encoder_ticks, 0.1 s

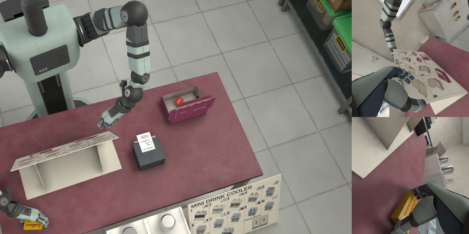R joints 85 47 38 71 -7 -14 -115, 559 -319 14, 27 -14 -95, 47 88 1, 81, tips 13 -11 103, 18 89 104, 3 89 105, -11 90 102. L joints 148 16 6 120 -23 -29 -83, 405 110 277, 0 0 -100, 1 100 0, 51, tips 13 -7 105, 20 -71 106, 5 -71 105, -8 -34 55. Torso joints 818. Base. Camera 1094 -181 1876, -33 30 -90, 50 86 11
3020,2577,2476,2859,1967,1888,735,81,13,-11,103,18,89,104,3,89,105,-11,90,102,3731,2231,2111,3411,1783,1721,1106,51,13,-7,105,20,-71,106,5,-71,105,-8,-34,55,818,0,0,2048

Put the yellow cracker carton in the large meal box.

3020,2578,2475,2860,1968,1888,734,77,13,-4,104,18,83,105,3,82,105,-11,83,102,3731,2231,2111,3411,1783,1721,1106,51,13,-7,105,20,-71,106,5,-71,105,-8,-34,55,818,0,0,2048
